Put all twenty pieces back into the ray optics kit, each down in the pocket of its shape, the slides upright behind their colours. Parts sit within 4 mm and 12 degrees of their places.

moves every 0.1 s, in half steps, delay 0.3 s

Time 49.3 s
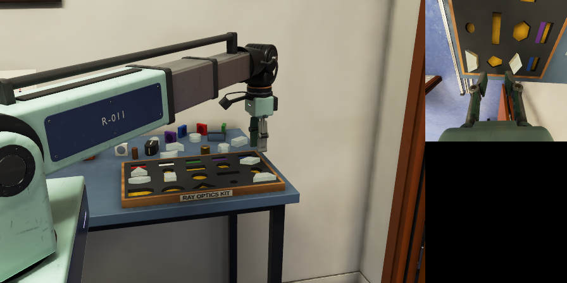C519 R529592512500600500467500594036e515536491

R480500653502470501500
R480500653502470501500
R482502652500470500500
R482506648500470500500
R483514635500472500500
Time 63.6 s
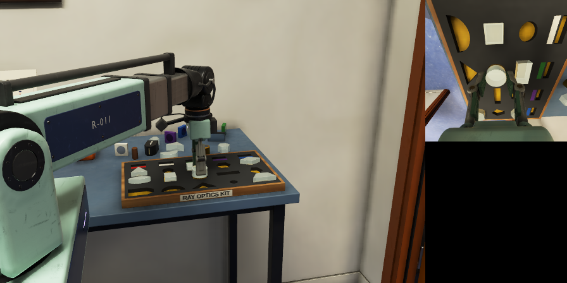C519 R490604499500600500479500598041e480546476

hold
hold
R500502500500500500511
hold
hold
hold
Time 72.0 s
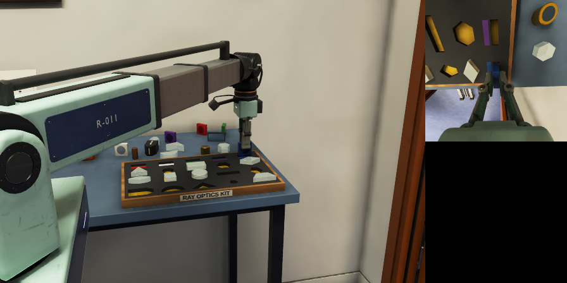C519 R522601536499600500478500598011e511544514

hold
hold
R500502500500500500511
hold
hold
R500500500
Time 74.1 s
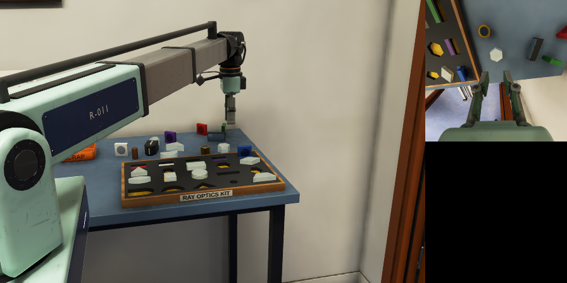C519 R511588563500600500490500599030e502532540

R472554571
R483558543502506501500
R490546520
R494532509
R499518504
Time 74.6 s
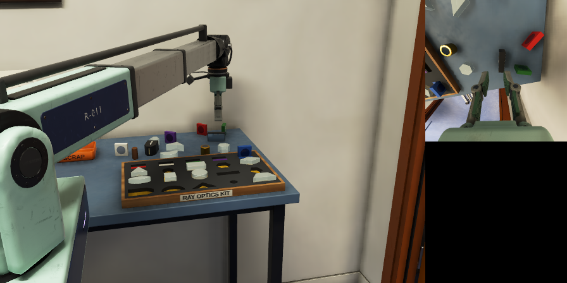C519 R502593584500600499499501600030e495537561

hold
hold
hold
hold
R500514500500504500500
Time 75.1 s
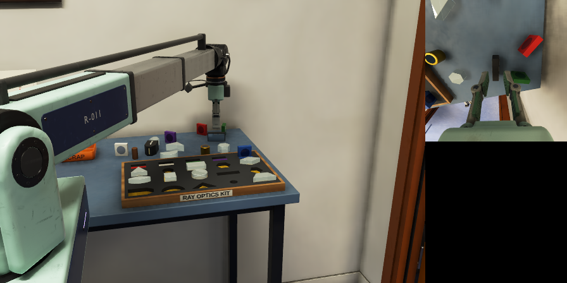C519 R501600587500600500500500600030e494543563

R501528498500508500500
R500544500
R500546500
R500538500
R500528500
hold
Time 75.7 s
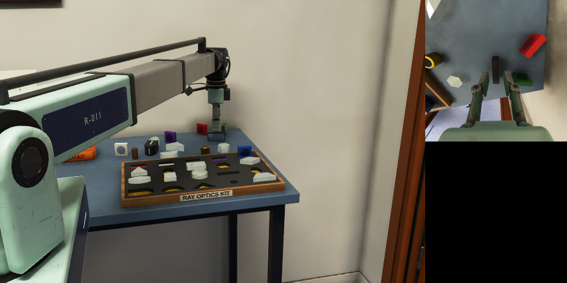C519 R501603586500600500503500600030e494546563

hold
hold
R500500500500500500470
hold
hold
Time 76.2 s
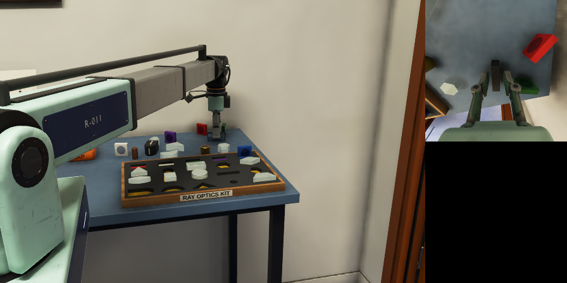C519 R501609587500600500504500600030e494551563

hold
hold
hold
R500488496
R501464486
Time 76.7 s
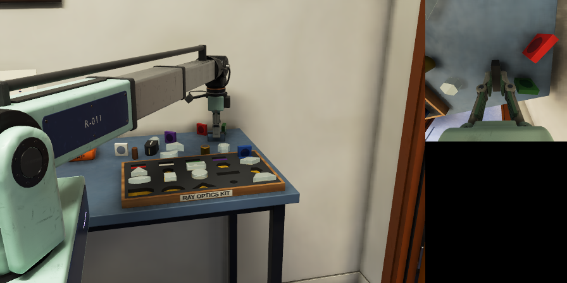C519 R501609587500600500504500600015e494551563

R503446460500496500500
R505442422500494500500
R509452387500490500500
R511464364500488500500
R512476352500486500500
R513486348498486499500
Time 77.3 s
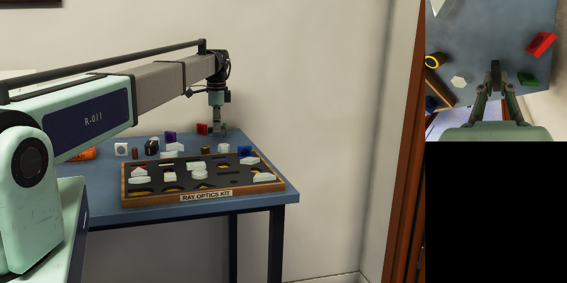C519 R502602581500600500502500600015e494545558

R512492346498486499500
R514496346498488499500
R514498346500488500500
R512500347500486500500
R512500346500486500500
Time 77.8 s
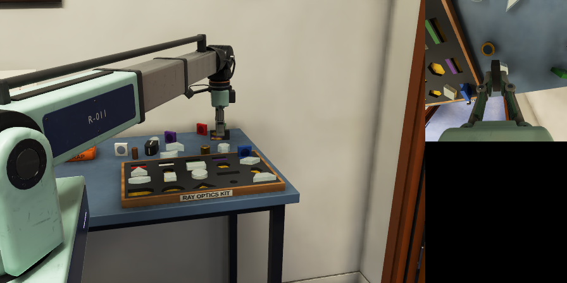C519 R504597553500600500494500600015e495540530

R512502346498486499500
R513504354498488499500
R510506373498488499500
R507510402
R504518437500494500500
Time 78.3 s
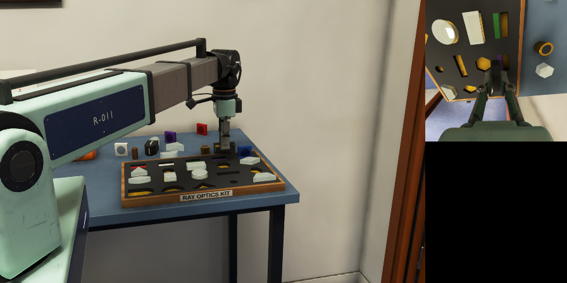C519 R507597523500600501485499599015e497540500

R503520467
R501518486
R501512496
R501506498
hold
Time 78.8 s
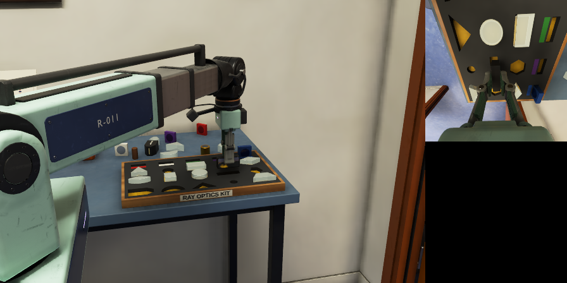C519 R509599504500600500479500598015e497542482

hold
hold
R500504500
R500510500
R500516500
R500518500
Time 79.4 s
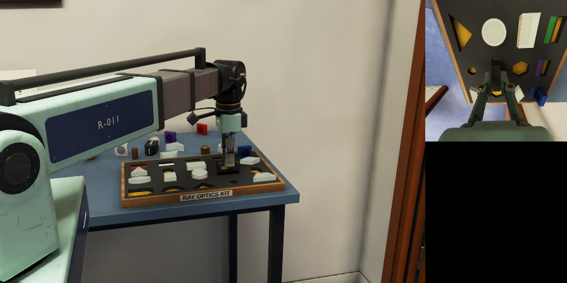C519 R509601503500600500479500598015e497544481

R500520500
R500520500
R500516500
hold
hold
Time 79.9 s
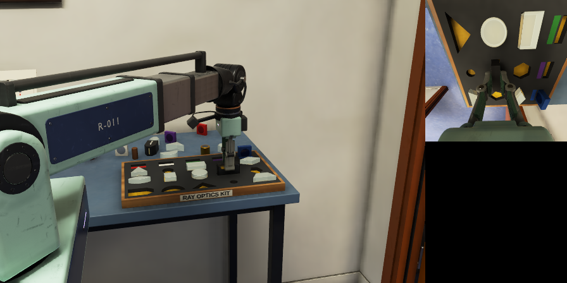C519 R509604503500600500479500598015e497546481

hold
hold
R500500500500500500511
hold
hold
hold
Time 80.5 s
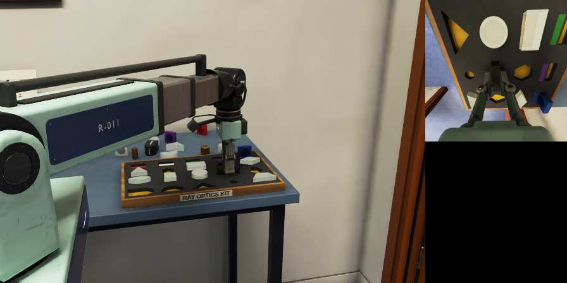C519 R509606503500600500479500598015e497548481

R500496500
R500478500
R499452502
R500422511500494500500
R500406528500486500500
R499420562500468500500
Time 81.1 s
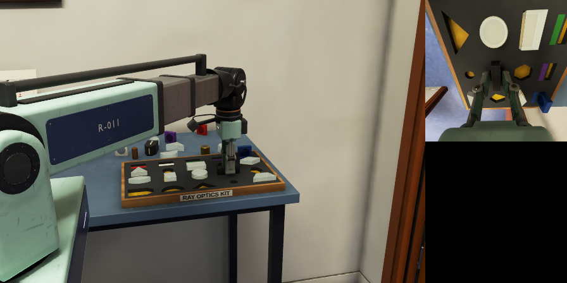C519 R509605503500600500479500598026e497547481

R497448594498452499523
R496476619498440499500
R497492630500434500500
R496498634500432500500
R497502637500430500500
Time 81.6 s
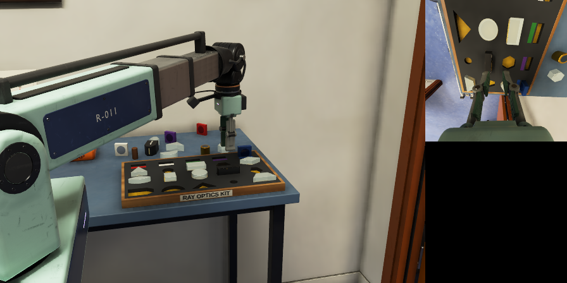C519 R509590511500600500465500594026e497534489

R495506636500430500500
R496512634500432500500
R495524625502436501500
R495536614502442501500
R497546587502456501500
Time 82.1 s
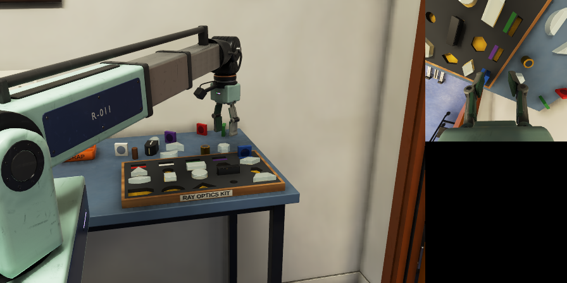C519 R508589537500600499427500568049e498534515

R500550560500470500500
R499542534500482500500
R500530517
hold
R499508502
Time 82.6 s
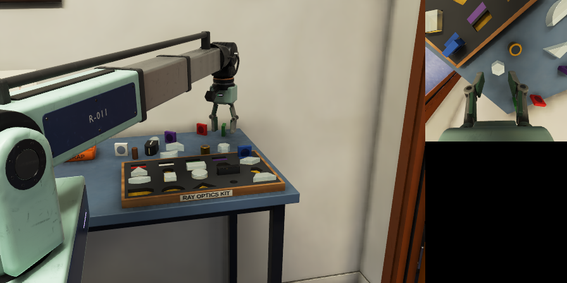C519 R507596558500600500407500538049e498540535

hold
hold
hold
R500518500
R500536500
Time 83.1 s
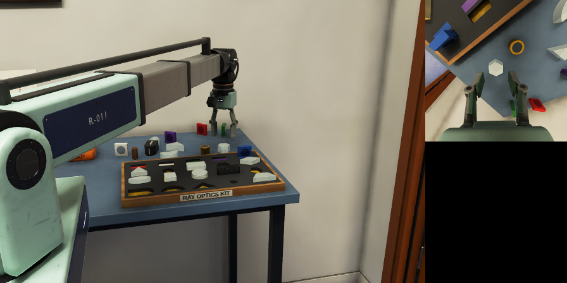C519 R507600560500600500406500534049e498543537

R500548500
R500546500
R500536500
R500526500
hold
hold
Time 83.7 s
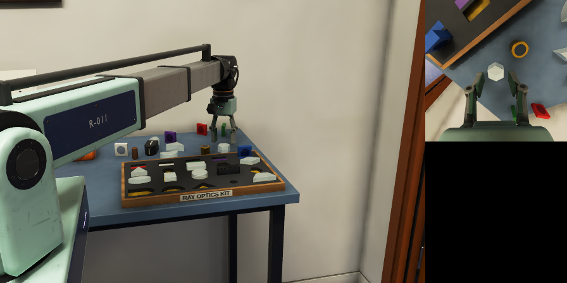C519 R507606560500600500406500534049e498548537

hold
R500500500500500500460
R500500500500500500460
R500500500500500500460
R500500500500500500460
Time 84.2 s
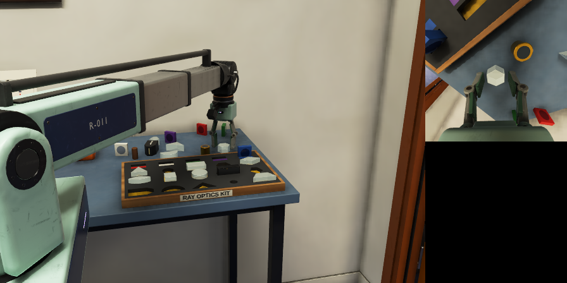C519 R507609560500600500406500534049e498551537

R500500500500500500490
R500500500500500500490
R500486496500500500490
R499464491
R499444470
R497436436500498500500
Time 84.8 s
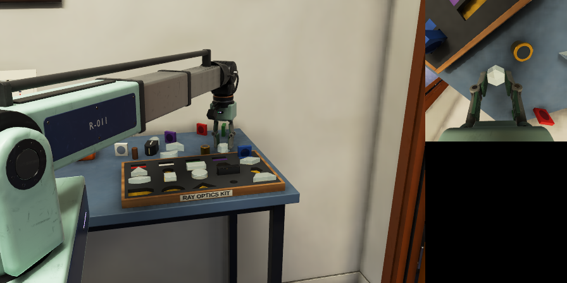C519 R507609560500600500406500534034e498551537

R496446402
R496462376500496500500
R496480360
R495492356500496500500
R497500363
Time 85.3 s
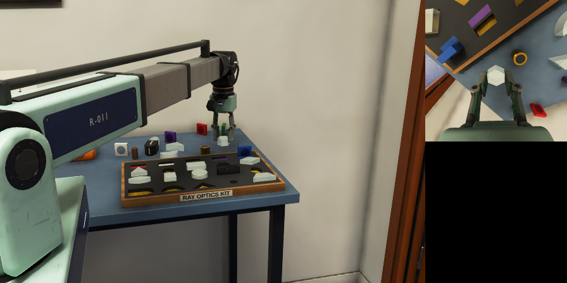C519 R507600552500600500406500533034e497543529

R495504377
R497512406498498499500
R498520441
R499522471
R500520489
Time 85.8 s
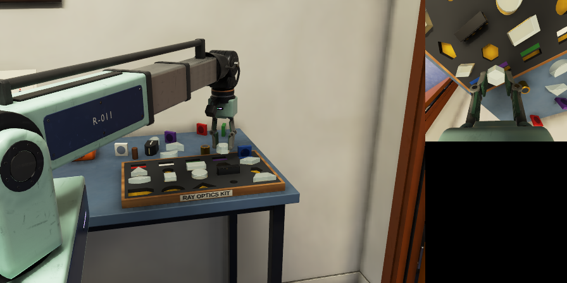C519 R506598525500600501405500531034e496541502

hold
R501506498
hold
hold
hold
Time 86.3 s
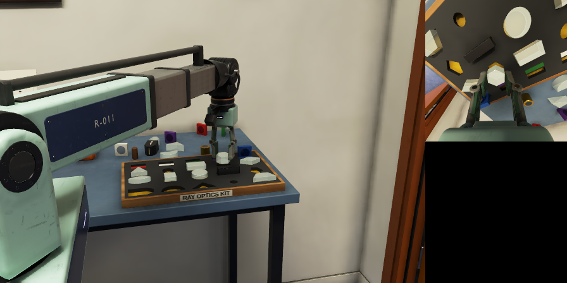C519 R506601518500600500405500531034e495544495

R500504500
R500510500
R500516500
R500518500
R500520500
R500520500
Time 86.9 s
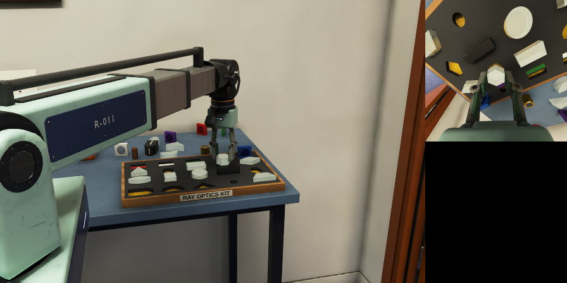C519 R506603517500600500405500531034e495545495

R500516500
hold
hold
hold
hold
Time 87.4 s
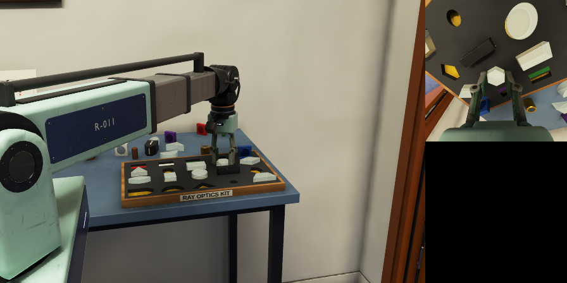C519 R506606517500600500405500531034e495548495

R500502500500500500511
hold
hold
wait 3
R500494500
R499472502
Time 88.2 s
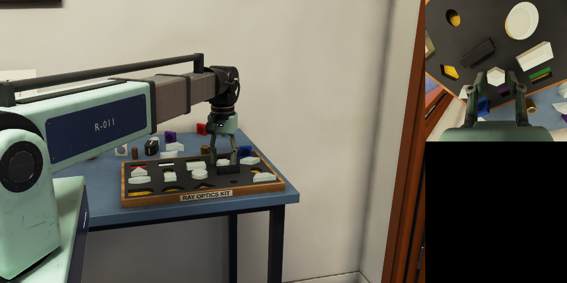C519 R506607517500600500405500531045e495549495

R497448507
R487432532
R475434563
R461454598
R453476623
R450494631
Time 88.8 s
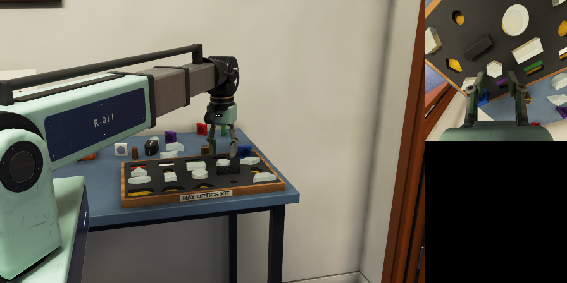C519 R505599520500600500405500531045e494543496

R451506627
R458518606
R468526580
R480528550
R489524528
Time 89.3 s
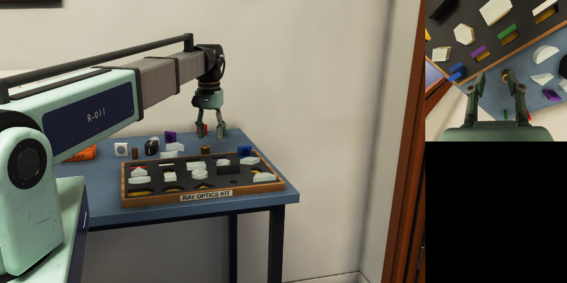C519 R496595543501600499405501531045e488538518

hold
hold
hold
R500502500
hold
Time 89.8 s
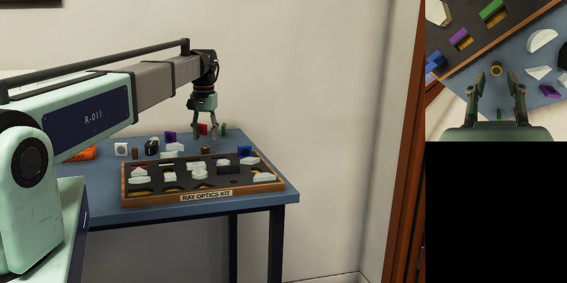C519 R492600552500600500405501531045e484542528

hold
R500514500
R500528500
R500542500
R500546500
R500538500
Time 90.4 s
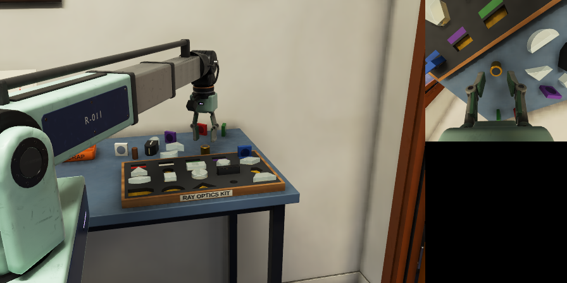C519 R492601552500600500405500531045e484543528

R500526500
R500514500
hold
hold
R500500500500500500460
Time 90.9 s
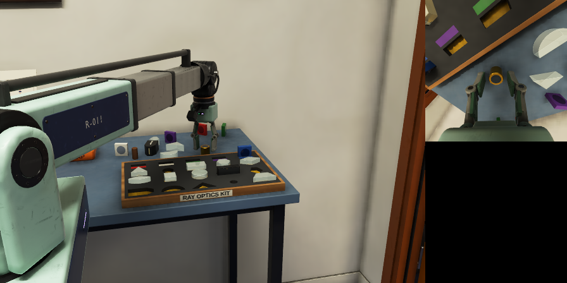C519 R492608552500600500405500531045e484550528

R500500500500500500460
R500500500500500500460
hold
R500500500500500500469
hold
R500496500
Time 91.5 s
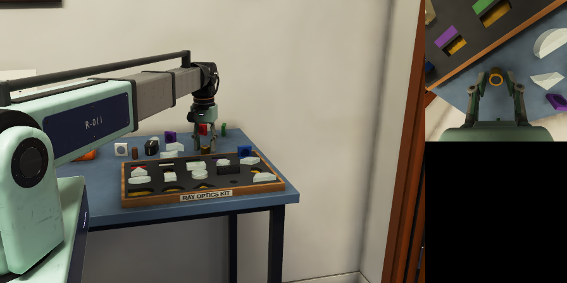C519 R492609552500600500405500531031e484550528

R498478495
R492456488
R478442463
R463440438
R450454411
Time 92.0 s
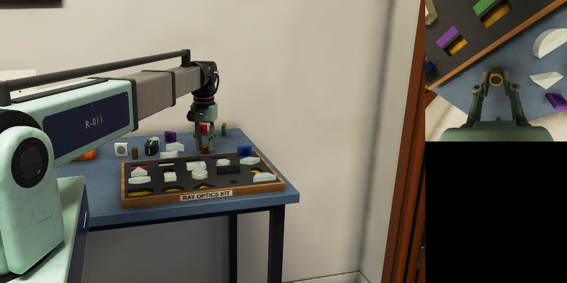C519 R492607551500600500405500531028e484550528

R440466396
R435482388
R434492385
R432498384
R433502387
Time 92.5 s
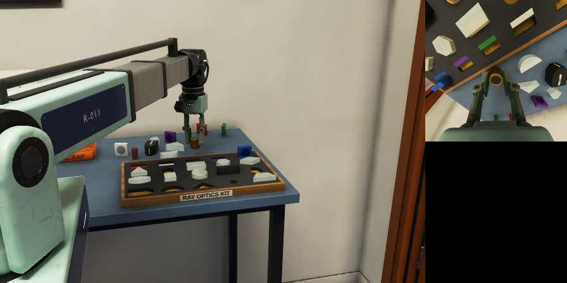C519 R484597537501600500405501531028e477541515

R438504397
R449508413
R465514441
R481522467
R492520488
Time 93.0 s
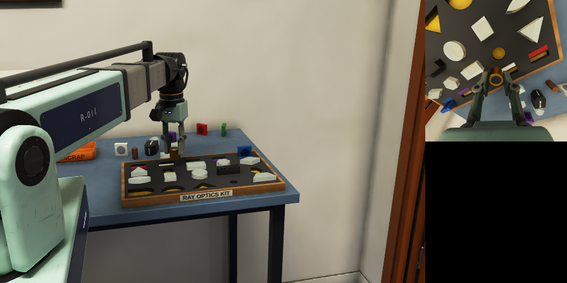C519 R471597515501600500405501531028e465540493

R497516497
R498508499
hold
hold
hold
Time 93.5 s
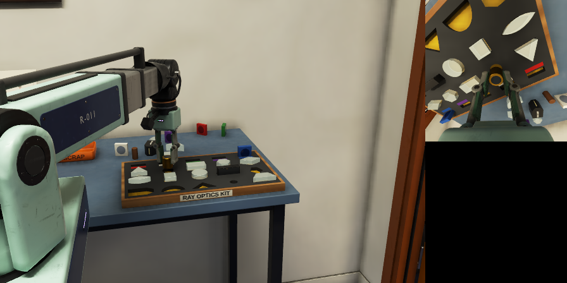C519 R468601509500600500405500531028e461543485

R500504500
R500510500
R500516500
R500518500
R500520500
R500520500
hold
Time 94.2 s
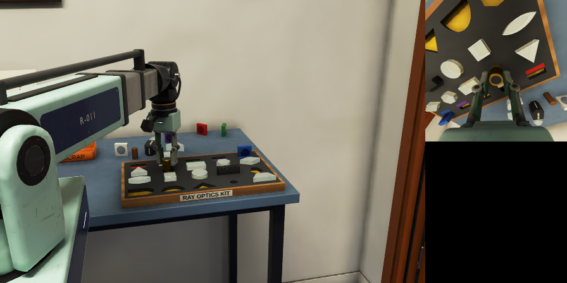C519 R468602509500600500405500531028e461545485

R500508500
hold
hold
R500500500500500500511
hold
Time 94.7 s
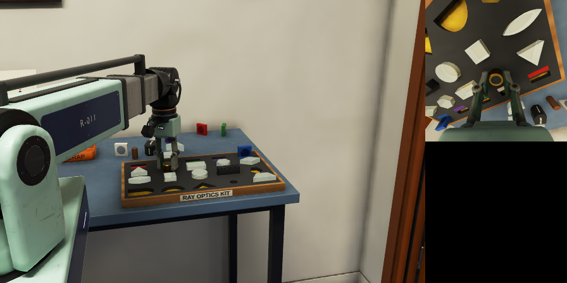C519 R468606509500600500405500531028e461547485

hold
hold
R500496500
R500478500
R499452502
R496422509500498500500
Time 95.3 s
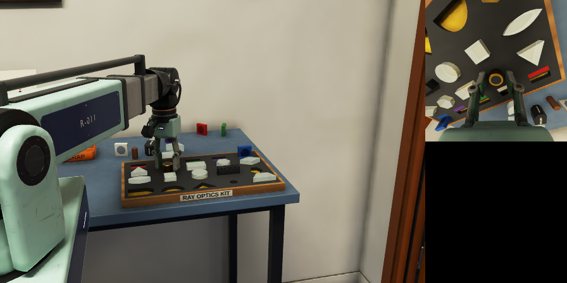C519 R468606509500600500405500531039e461548485

R491408522500496500500
R480422555500492500500
R470448585500488500511
R460476611500486500500
R455490622499484502500
